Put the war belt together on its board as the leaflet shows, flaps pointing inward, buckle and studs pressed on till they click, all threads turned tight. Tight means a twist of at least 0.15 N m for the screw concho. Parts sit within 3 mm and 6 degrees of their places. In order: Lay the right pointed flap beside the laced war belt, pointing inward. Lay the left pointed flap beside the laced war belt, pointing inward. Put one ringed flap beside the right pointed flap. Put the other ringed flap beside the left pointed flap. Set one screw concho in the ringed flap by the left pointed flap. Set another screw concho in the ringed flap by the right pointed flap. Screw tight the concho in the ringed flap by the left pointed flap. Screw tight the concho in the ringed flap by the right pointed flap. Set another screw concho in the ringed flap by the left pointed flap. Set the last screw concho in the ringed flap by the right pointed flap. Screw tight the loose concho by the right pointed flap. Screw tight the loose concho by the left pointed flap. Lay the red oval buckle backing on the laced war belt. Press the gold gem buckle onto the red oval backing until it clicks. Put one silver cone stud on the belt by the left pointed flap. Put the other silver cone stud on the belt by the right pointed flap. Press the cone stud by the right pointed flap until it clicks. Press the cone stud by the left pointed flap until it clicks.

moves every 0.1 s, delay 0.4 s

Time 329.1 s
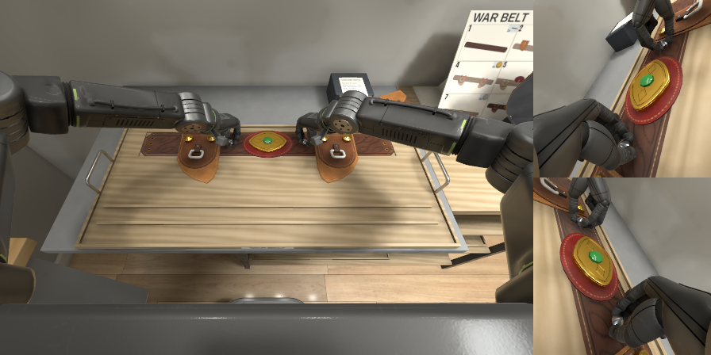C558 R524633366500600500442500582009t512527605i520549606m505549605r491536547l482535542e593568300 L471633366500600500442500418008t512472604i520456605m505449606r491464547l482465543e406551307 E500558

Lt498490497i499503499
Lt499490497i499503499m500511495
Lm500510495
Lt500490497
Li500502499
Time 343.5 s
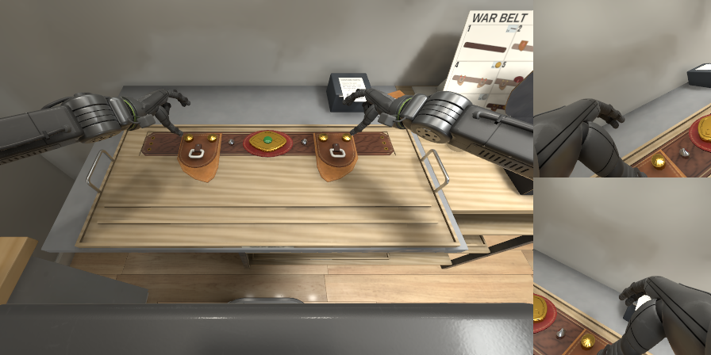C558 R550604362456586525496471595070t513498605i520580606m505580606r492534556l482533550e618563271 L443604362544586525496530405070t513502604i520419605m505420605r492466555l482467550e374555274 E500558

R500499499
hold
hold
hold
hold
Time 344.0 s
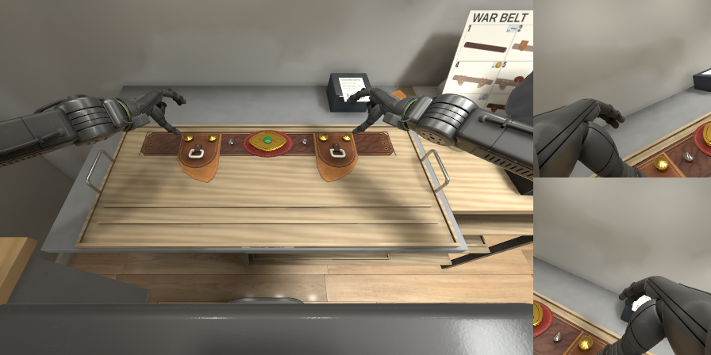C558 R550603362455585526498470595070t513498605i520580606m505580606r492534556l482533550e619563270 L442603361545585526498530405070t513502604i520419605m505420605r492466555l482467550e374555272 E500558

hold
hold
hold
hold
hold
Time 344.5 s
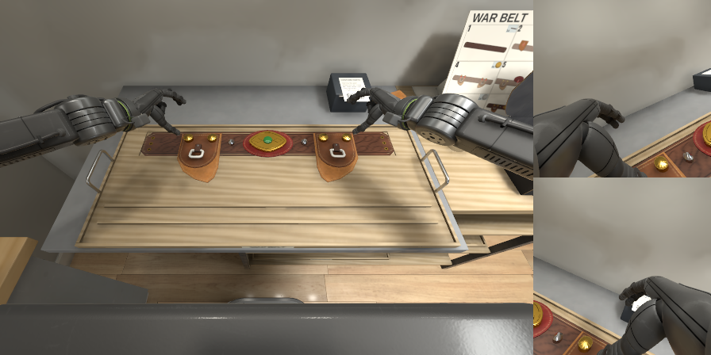C558 R550603362455585526498470595070t513498605i520580606m505580606r492534556l482533550e619563270 L442604361545585526498530405070t513502604i520419605m505420605r492466555l482467550e374555272 E500558

done
